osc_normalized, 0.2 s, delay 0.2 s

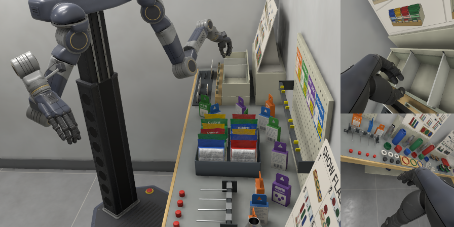R 291 -445 1108, 0 -1 -100, 100 0 0, 96, tips 15 -12 123, 21 106 124, 4 106 125, -13 107 122, -28 104 102. L 133 683 963, 1 13 -99, -14 -98 -13, 13, tips 15 -33 124, 24 -61 126, 6 -61 125, -10 -40 66, -21 -39 59. Base. Camera 1258 -972 1708, -61 63 -48, 75 65 -9

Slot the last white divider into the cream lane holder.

[0.000, 0.000, 0.000, 0.000, 0.000, 0.000, -1.00, 0.000, 0.000, 0.000, 0.000, 0.000, 0.000, 0.000, 0.000, 0.000, 0.000, 0.000, 0.000, 0.000, 0.000, 0.000, -0.099, 0.023, -0.006, 0.007, -0.009, -0.226, 0.71, 0.000, 0.010, 0.000, 0.000, -0.007, 0.000, 0.000, 0.000, 0.000, 0.000, 0.000, 0.000, 0.000, 0.000, 0.000, 0.000, 0.000, 0.000]
